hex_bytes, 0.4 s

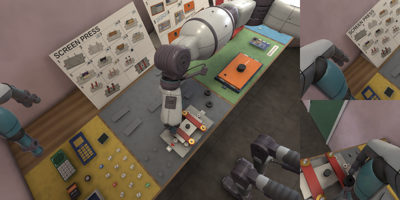R 31 573 207, 1 100 1, -19 2 -98, 19, tips 21 31 153, 22 85 155, 9 55 79. L -314 322 127, 0 100 0, 43 0 -90, 119, tips 21 14 152, 30 -130 154, 6 -130 154. Camera 648, -9 88 47, 99 10 0

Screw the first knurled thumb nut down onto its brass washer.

7006FB8037E17E7800D277FC7F080080880D801800803847800800800800800800000800800800800800800800800800
